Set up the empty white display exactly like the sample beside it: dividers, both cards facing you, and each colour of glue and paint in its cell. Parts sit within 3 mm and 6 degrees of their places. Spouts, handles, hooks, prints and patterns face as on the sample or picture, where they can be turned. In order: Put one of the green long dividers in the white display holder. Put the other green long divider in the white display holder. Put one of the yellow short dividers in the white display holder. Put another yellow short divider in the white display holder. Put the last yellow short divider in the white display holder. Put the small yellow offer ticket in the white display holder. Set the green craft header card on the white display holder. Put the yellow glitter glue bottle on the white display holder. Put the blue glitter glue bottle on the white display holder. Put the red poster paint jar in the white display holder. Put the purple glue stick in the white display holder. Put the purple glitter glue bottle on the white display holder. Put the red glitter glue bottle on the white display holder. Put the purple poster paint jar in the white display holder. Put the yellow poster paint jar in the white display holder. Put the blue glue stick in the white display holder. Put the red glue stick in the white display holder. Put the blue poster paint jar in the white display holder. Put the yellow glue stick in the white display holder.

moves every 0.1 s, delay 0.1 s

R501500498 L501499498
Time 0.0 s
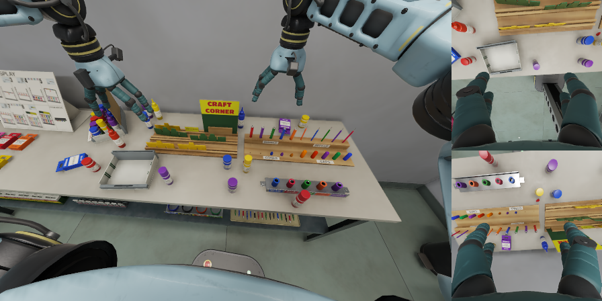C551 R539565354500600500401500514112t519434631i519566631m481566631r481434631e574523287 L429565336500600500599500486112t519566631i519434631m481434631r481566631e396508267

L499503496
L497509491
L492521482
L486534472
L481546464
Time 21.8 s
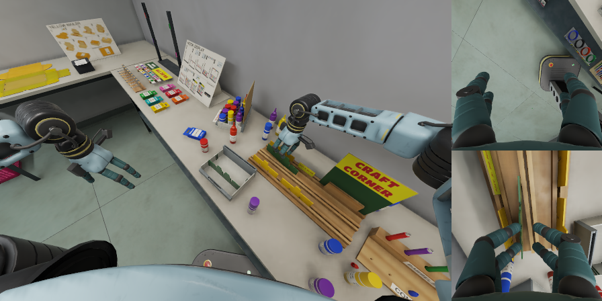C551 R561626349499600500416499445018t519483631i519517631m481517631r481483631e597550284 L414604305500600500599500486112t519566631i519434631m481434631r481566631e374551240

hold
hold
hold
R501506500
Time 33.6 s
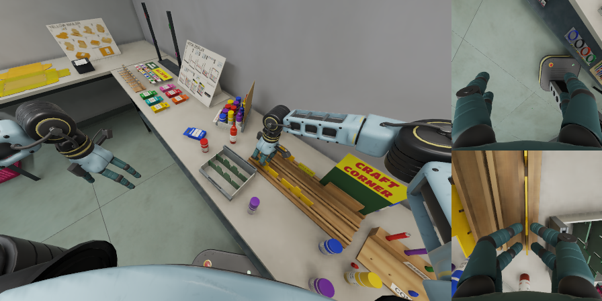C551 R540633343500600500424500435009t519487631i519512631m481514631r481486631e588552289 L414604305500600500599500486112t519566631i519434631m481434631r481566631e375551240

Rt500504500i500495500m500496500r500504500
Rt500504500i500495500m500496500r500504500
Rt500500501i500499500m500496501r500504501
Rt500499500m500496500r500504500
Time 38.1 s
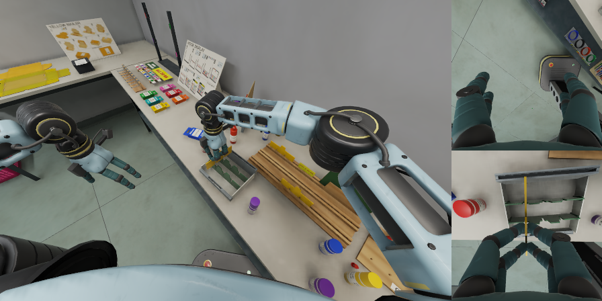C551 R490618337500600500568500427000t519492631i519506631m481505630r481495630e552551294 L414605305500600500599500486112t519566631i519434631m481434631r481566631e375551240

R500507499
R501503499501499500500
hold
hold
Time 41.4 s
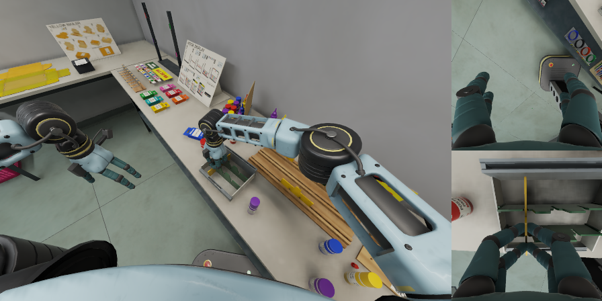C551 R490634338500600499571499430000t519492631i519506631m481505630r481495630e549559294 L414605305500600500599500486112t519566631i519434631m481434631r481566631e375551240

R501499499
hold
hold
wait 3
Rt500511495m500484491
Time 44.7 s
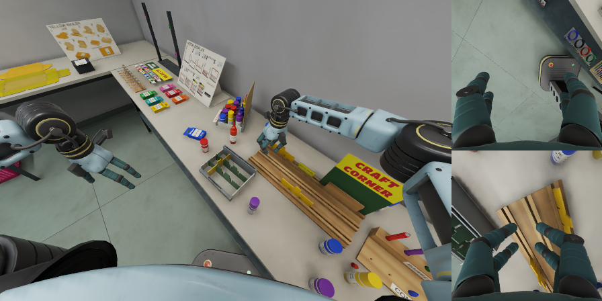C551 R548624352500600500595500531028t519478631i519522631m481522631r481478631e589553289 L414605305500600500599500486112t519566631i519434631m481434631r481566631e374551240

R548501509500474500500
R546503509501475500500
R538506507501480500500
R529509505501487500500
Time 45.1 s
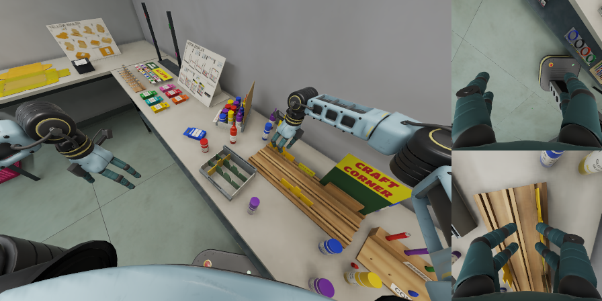C551 R562624356500600499583501556028t519478631i519522631m481522631r481478631e593554287 L414605305500600500599500486112t519566631i519434631m481434631r481566631e374551240

R518509503500493500500
R509508501
R504505500
hold
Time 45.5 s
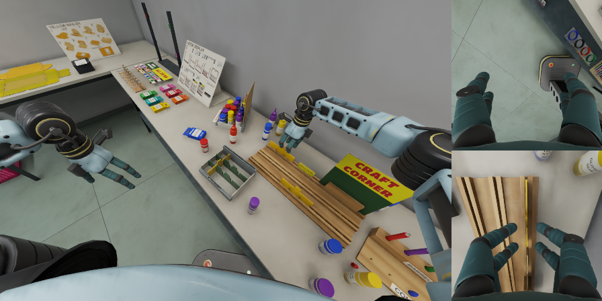C551 R569627357499600500576501565028t519478631i519522631m481522631r481478631e594556286 L414604305500600500599500486112t519566631i519434631m481434631r481566631e374551240

R501501499
hold
hold
R499506499t500505500i500494500m500494500r500504500
R499512499
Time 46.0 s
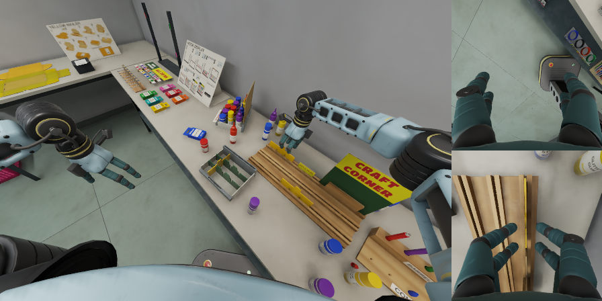C551 R570628357500600500576500565028t519478631i519522631m481522631r481478631e593556286 L414605305500600500599500486112t519566631i519434631m481434631r481566631e374551240

R499515499t500505500i500494500m500494500r500504500
R500515499t500505500i500494500m500494500r500504500
R500510499t500505500i500494500m500494500r500504500
Rt500505500i500494500m500494500r500504500
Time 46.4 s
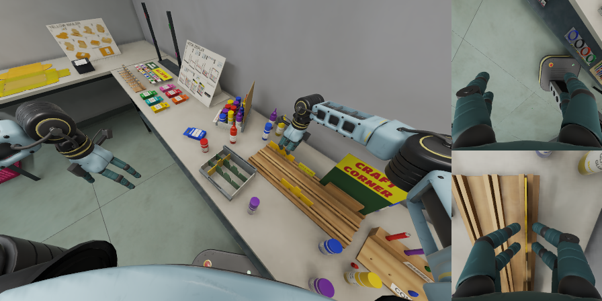C551 R569631357500600499576501565015t519484631i519516631m481515631r481482631e592558286 L414605305500600500599500486112t519566631i519434631m481434631r481566631e374551240

Rt500505500i500494500m500494500r500504500
Rt500505500i500494500m500494500r500504500
Rt500505500i500494500m500494500r500504500
Rt500505500r500504500
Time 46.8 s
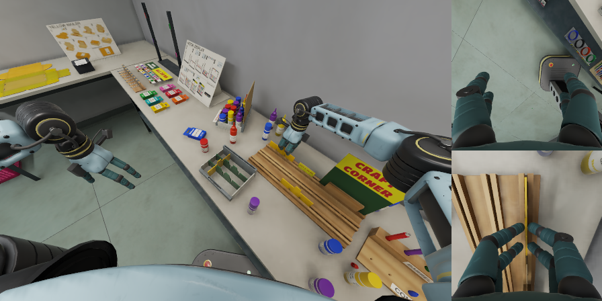C551 R569633357500600500576500565002t519490631i519509632m481508631r481487631e592559287 L414605305500600500599500486112t519566631i519434631m481434631r481566631e374551240

Rt500499500i500499499r500504500
Rt500499500r500504501
Rr500505500
Rr500505499
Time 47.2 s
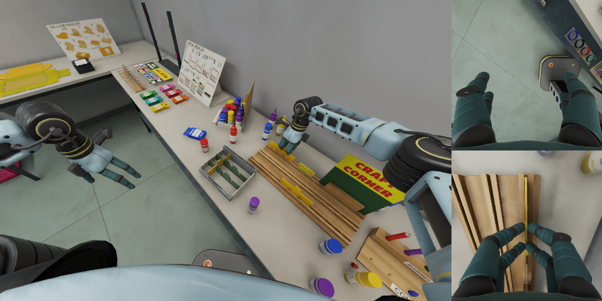C551 R569633358500600500576500565001t519490632i519508632m481505632r481490631e592559287 L414605305500600500599500486112t519566631i519434631m481434631r481566631e374551240

Rt500506498i500492497m500492496r500507497
R500497499t500511495i500485493m500484492r500513493
R501493499t500514493i500480489m500479488r500519489
R501489499r500518490
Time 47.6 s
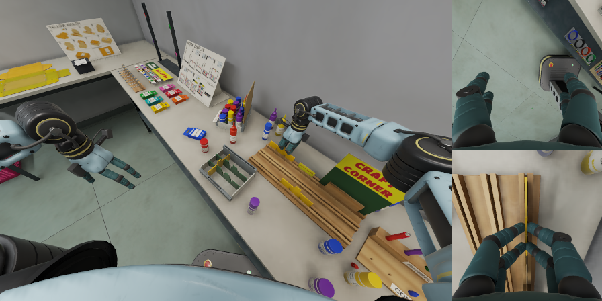C551 R569633357500600500576500565000t519492631i519507631m481504631r481493631e592559287 L414605305500600500599500486112t519566631i519434631m481434631r481566631e374551240

R501486499i500480489
R500485499
R500488499
hold
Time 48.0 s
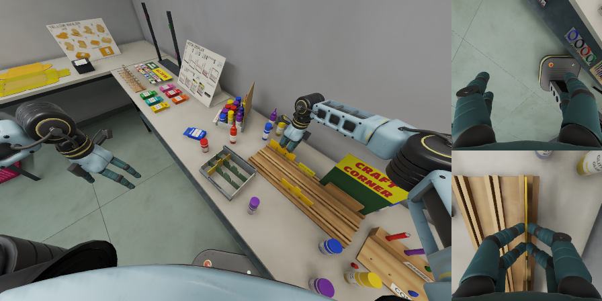C551 R569629358500600500576500565000t519493631i519506631m481504631r481493631e593557286 L414605305500600500599500486112t519566631i519434631m481434631r481566631e374551240

hold
hold
hold
R500492498500502500500
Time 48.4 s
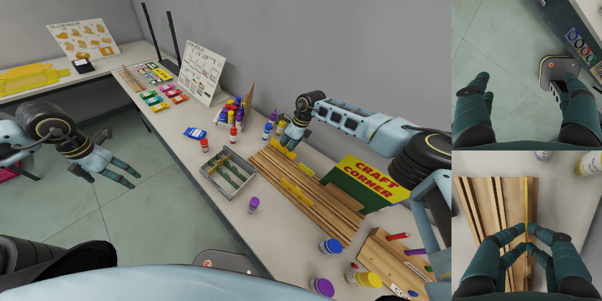C551 R569628358500600500576500565000t519493631i519506631m481504631r481493631e593556286 L414605305500600500599500486112t519566631i519434631m481434631r481566631e374551240

R497484496500505500500
R489476492501511500500
R479473487500518500500
R470475481500523500500e504482497
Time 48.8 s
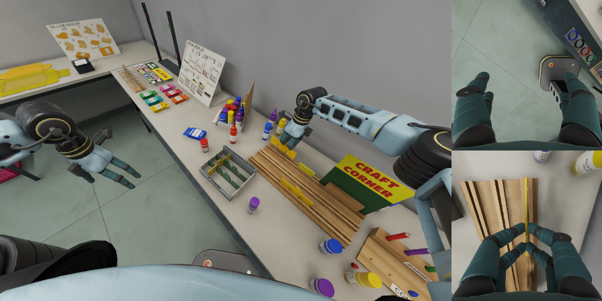C551 R568623357500600500580500560000t519493631i519506631m481504631r481493631e594555286 L414605305500600500599500486112t519566631i519434631m481434631r481566631e374551239

R465479478500526500500
R461485476500527500500
R459489475500527500500
R458492474500527501500
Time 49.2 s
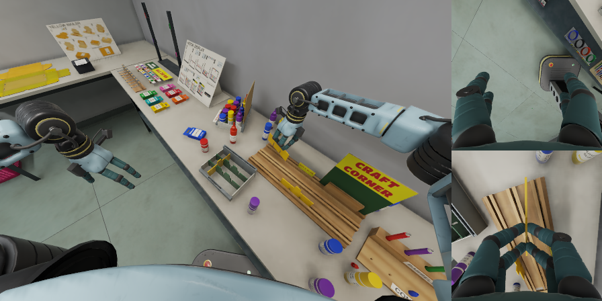C551 R557617351500600501593500537000t519493631i519506631m481504631r481493631e596549285 L414604305500600500599500486112t519566631i519434631m481434631r481566631e374551240

R458494474500527501500
R458495474499527501500
R458495474499527500500
R458495474499528500500
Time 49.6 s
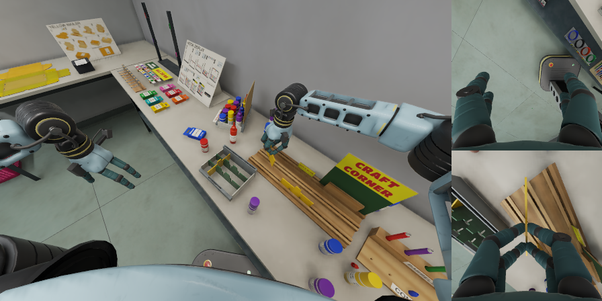C551 R544615343500600501600500510000t519493631i519506631m481504631r481493631e594547286 L414604305500600500599500486112t519566631i519434631m481434631r481566631e374551240

R458495475500528500500
R458496475500528500500
R458496475500527501500
R458496474500527501500
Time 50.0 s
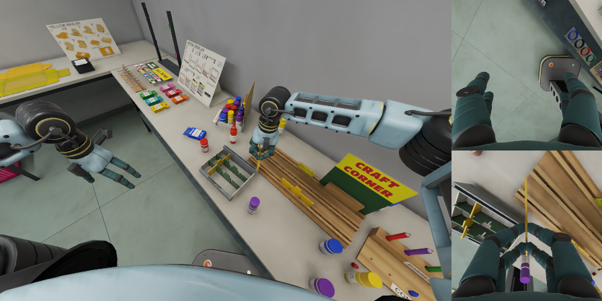C551 R531614336501600500598500481000t519493631i519506631m481504631r481493631e590546288 L414604305500600500599500486112t519566631i519434631m481434631r481566631e375551240

R458497474500527501500
R458499474500527500500
R458502474500528500500
R459507475500527500500
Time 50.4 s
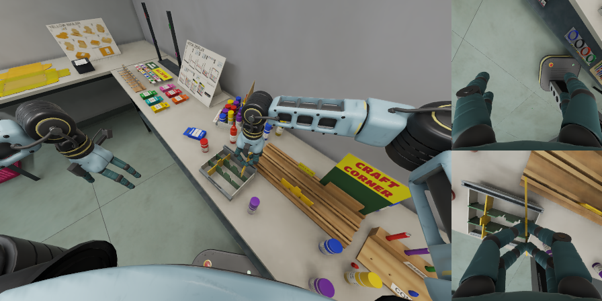C551 R518613328500600501589500455000t519493631i519506631m481504631r481493631e585545290 L414604305500600500599500486112t519566631i519434631m481434631r481566631e375551240

R463512477500526500500
R472517482500521500500
R481519488500515501500
R490517493
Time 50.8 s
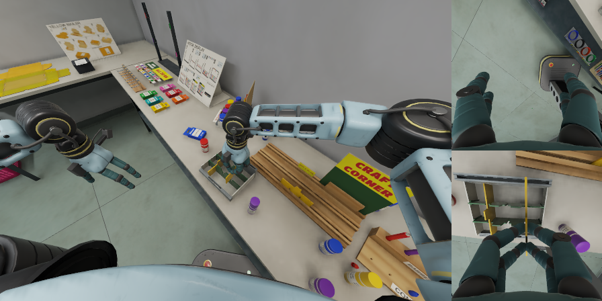C551 R508617322501600500575500433000t519493631i519506631m481504631r481493631e577545293 L414604305500600500599500486112t519566631i519434631m481434631r481566631e375551240

R496512496
hold
hold
R501501499500500500500
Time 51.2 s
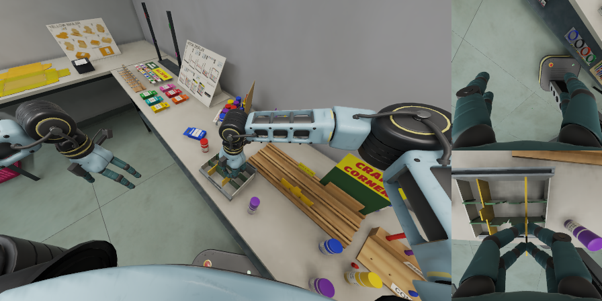C551 R506621321500600500571500430000t519493631i519506631m481504631r481493631e575547293 L414604305500600500599500486112t519566631i519434631m481434631r481566631e375551240

hold
R501500499
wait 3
R503500500
R504500502
R505500503
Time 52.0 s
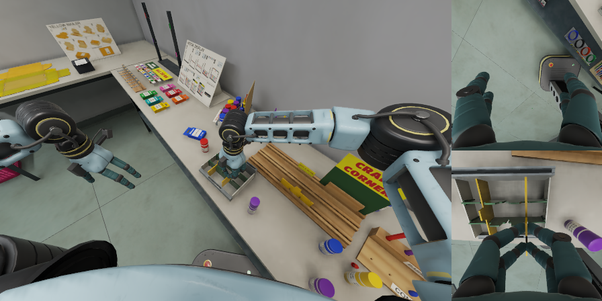C551 R506621321500600500571500430000t519493631i519506631m481504631r481493631e575548293 L414604305500600500599500486112t519566631i519434631m481434631r481566631e375551240

R505500502499499500500
R503501501
R502503500
R501505499500500500500
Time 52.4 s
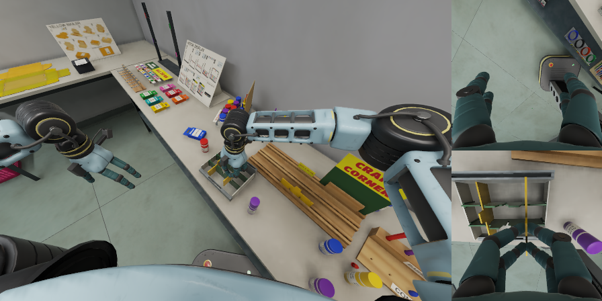C551 R507621322500600500571499430000t519493631i519506631m481504631r481493631e576548293 L414604305500600500599500486112t519566631i519434631m481434631r481566631e375551240

R501506499
R501506499
R501507499
R501507499
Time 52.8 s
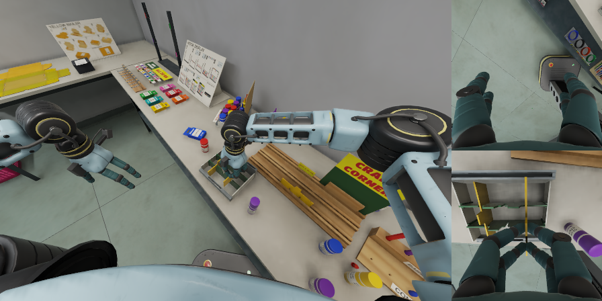C551 R507623322500600499572499430000t519493631i519506631m481504631r481493631e575549293 L414604305500600500599500486112t519566631i519434631m481434631r481566631e375551240

R501507499
R501507499
R501507499
R500507499
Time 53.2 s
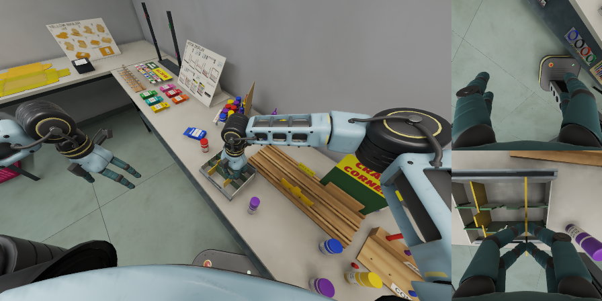C551 R507625322500600499571499430000t519493631i519506631m481504631r481493631e575550293 L414604305500600500599500486112t519566631i519434631m481434631r481566631e375551240

R500507499
R501507499
R501507499e499500500
R501507499
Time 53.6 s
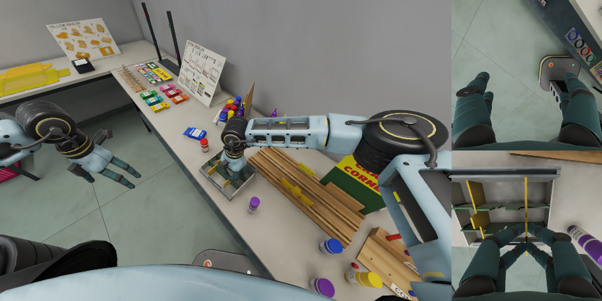C551 R507628322500600499572499430000t519493631i519506631m481504631r481493631e575551293 L414604305500600500599500486112t519566631i519434631m481434631r481566631e375551240

R501507499
R500507499
R501507498
R501507498
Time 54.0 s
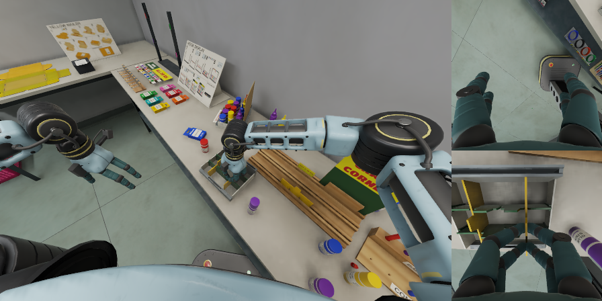C551 R507631322500600499571499430000t519493631i519506631m481504631r481493631e574552294 L414605305500600500599500486112t519566631i519434631m481434631r481566631e375551240

R501507498
R501507499
R500507499
R500507499
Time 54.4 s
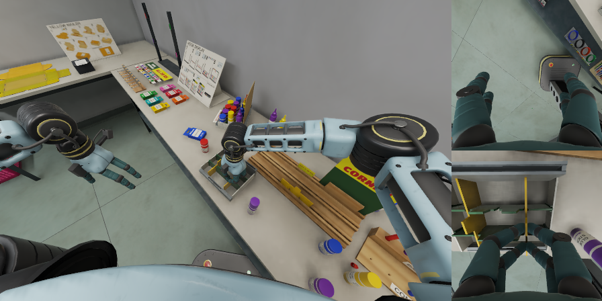C551 R507633322500600499571499430000t519493631i519506631m481504631r481493631e574553294 L414605305500600500599500486112t519566631i519434631m481434631r481566631e375551240

R500505499
R501503499
hold
hold
Rt500506498i500490496m500490495r500509496
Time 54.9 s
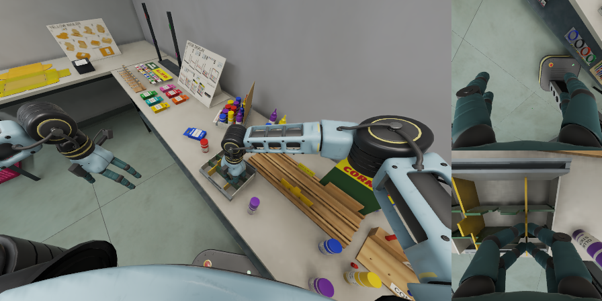C551 R507635322500600500572499430000t519493630i519506631m481504631r481493631e573554294 L414605306500600500599500486112t519566631i519434631m481434631r481566631e375551240

R501500499t500500501i500500501m500499500r500499500
Rt500498500i500502500m500502500r500498500
R501498499t500496500i500504500m500504500r500496500
R501492499t500490499i500510499m500514499r500491499
R502484499500499500500t500485500i500515499m500516500r500488500
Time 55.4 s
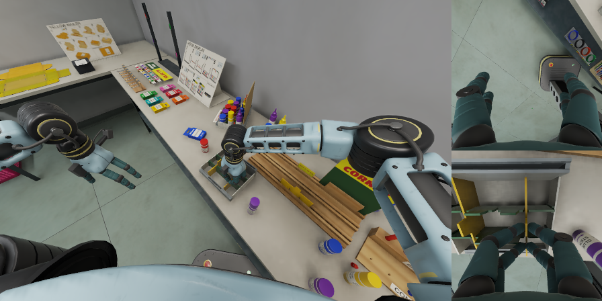C551 R507634322500600499572499430004t519489631i519510631m481507631r481489631e573554294 L414605306500600500599500486112t519566631i519434631m481434631r481566631e375551240

R511477496500493500500t500490500i500511500m500513500
R522475494500486500500t500496500
R533479491500480500500
R538486490500476501500
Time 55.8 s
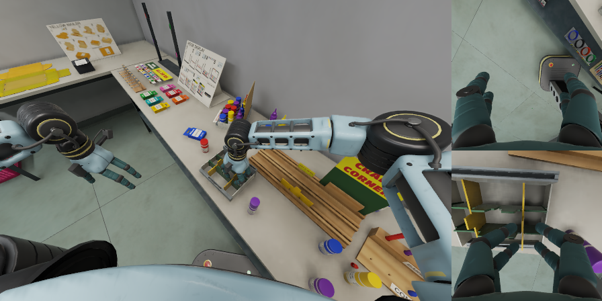C551 R511628321500600500577499436027t519478631i519521631m481521631r481479631e577551293 L414605305500600500599500486112t519566631i519434631m481434631r481566631e375551240

R541491489500474501500
R542495489500473500500
R542497489500472500500
R542498489500472500500
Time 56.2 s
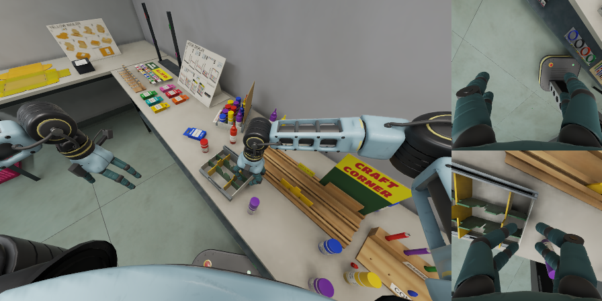C551 R522625318500600500591500458027t519478631i519522631m481522631r481478631e588548289 L414605305500600500599500486112t519566631i519434631m481434631r481566631e375551240

R542498488499472500500
R542498488499473500500
R542498489499473500500
R542498489500472500500
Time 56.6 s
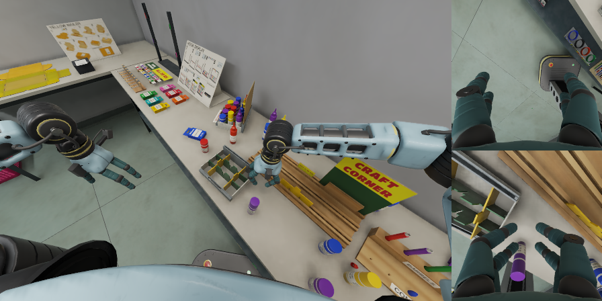C551 R535625315499600500599501486027t519478631i519522631m481522631r481478631e599547283 L414605305500600500599500486112t519566631i519434631m481434631r481566631e374551240

R542499489500472500500
R543499489500472500500e528496472
R542499489500472500500
R542498488500472500500
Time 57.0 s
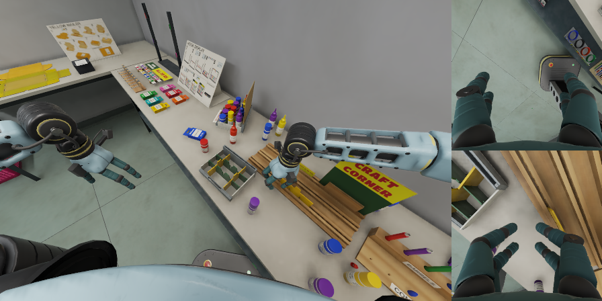C551 R547625313499600500599501515027t519478631i519522631m481522631r481478631e609547275 L414605306500600500599500486112t519566631i519434631m481434631r481566631e374551240

R542498488500472500500
R542499488500472500500
R542501489500473500500
R541503490500474500500
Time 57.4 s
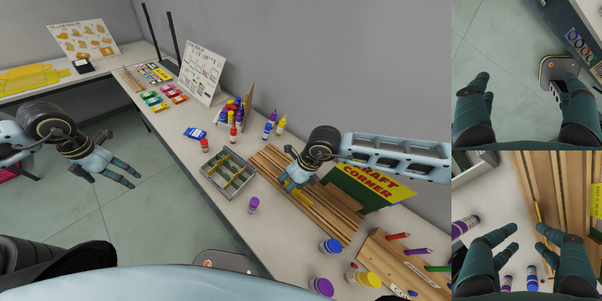C551 R560624309499600500590501543027t519478631i519522631m481522631r481478631e617547265 L414605306500600500599500486112t519566631i519434631m481434631r481566631e374551240

R535506491500478500500
R528509492500483500500
R518510494
R510509496
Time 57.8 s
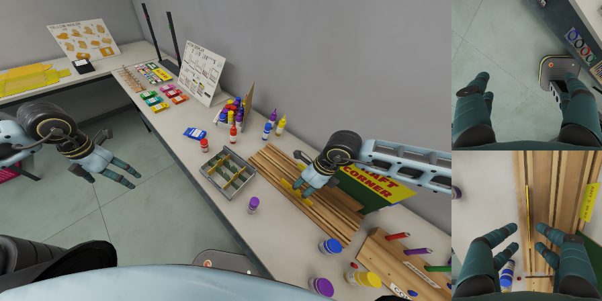C551 R570626307499600499578501562027t519478631i519522631m481522631r481478631e622548256 L414605306500600500599500486112t519566631i519434631m481434631r481566631e374551240

hold
hold
hold
hold
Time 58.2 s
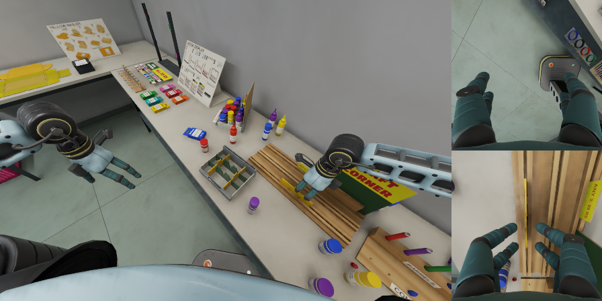C551 R572628307499600499576501564027t519478631i519522631m481522631r481478631e623549254 L414605306500600500599500486112t519566631i519434631m481434631r481566631e374551240

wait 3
R499500500
hold
hold
R500500499
hold
hold
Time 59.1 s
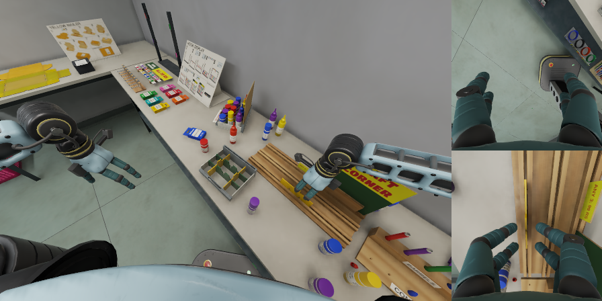C551 R572628307499600499577501564027t519478631i519522631m481522631r481478631e622549254 L414605306500600500599500486112t519566631i519434631m481434631r481566631e374551240

R500505498500499500500t500504500i500495500m500494500r500505500
R500511498
R500514498t500504500i500495500m500494500r500505500
R500514498t500504500i500495500m500494500r500505500
Rt500504500i500495500m500494500r500505500
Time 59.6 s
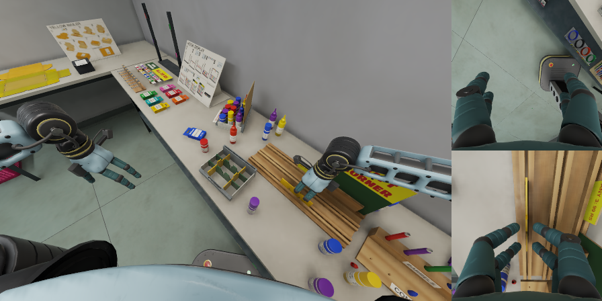C551 R572631306499600499576501565018t519482631i519517631m481516631r481483631e622550255 L414605306500600500599500486112t519566631i519434631m481434631r481566631e374551240

Rt500504500i500495500m500494500r500505500
R501502499t500504500i500495500m500494500r500505500
Rt500504500i500495500m500494500r500505500
Rt500504500i500495500m500494500r500505500
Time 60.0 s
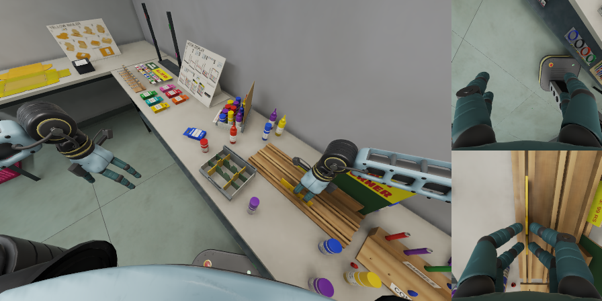C551 R572633306499600499576501565008t519487631i519511631m481509632r481489631e622551255 L414605306500600500599500486112t519566631i519434631m481434631r481566631e374551240

Rt500504500i500495500r500505500
Rt500504500i500495500r500505500
Rt500501500i500499499m500498499r500502499
Rt500504498i500492496m500490495r500508496
Rt500509495i500485492m500483491r500515492
